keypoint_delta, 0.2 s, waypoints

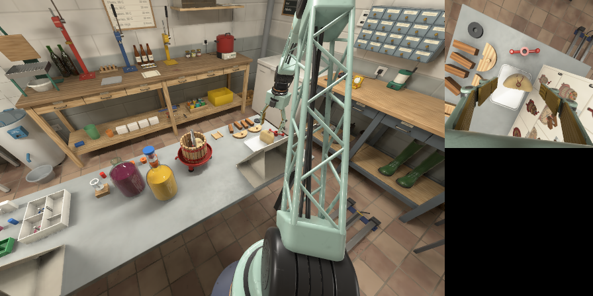R 325 668 902, 0 100 0, 73 0 -69, 122. Camera 1588, 0 70 72, 100 0 0

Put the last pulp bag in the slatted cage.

R500508500500500500500500500
